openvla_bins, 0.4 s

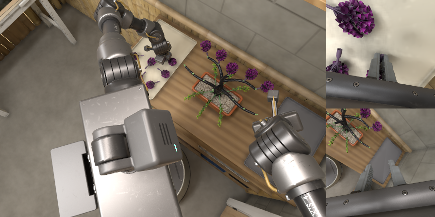R 336 31 697, 41 -15 90, 84 -32 -44, 36. L 13 -288 1350, 13 9 99, 43 -90 3, 7. Base. Camera 1983, -4 -28 -96

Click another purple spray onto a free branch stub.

128 128 128 128 128 128 83 123 129 89 110 143 120 0 128 128 128
